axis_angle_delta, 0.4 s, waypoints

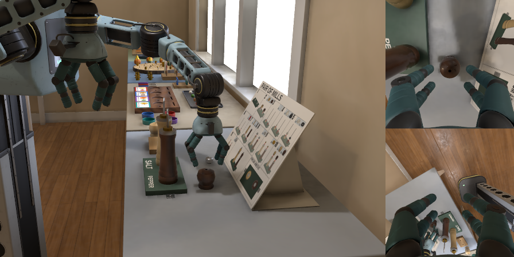R 314 -361 342, 0 0 -100, -98 21 0, 48, tips 18 -32 131, 19 32 131, -19 32 131, -19 -32 131. L 534 -21 89, 0 0 -100, 95 30 0, 57, tips 19 37 131, 19 -36 131, -19 -37 131, -19 36 131. Base. Camera 607 -1130 542, -10 95 -31, 99 11 1

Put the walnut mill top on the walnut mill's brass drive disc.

right position: 0.0 0.0 0.0; gripper: 4.8; thumb: 0.0 0.0 0.0; index: 0.0 0.0 0.0; middle: 0.0 0.0 0.0; ring: 0.0 0.0 0.0
left position: 0.0 0.0 -5.7; rotation: 0.10 -0.06 0.99 0.2; gripper: 5.8; thumb: 0.0 0.0 0.0; index: 0.0 0.0 0.0; middle: 0.0 0.0 0.0; ring: 0.0 0.0 0.0
base: 0.0 0.0 0.0
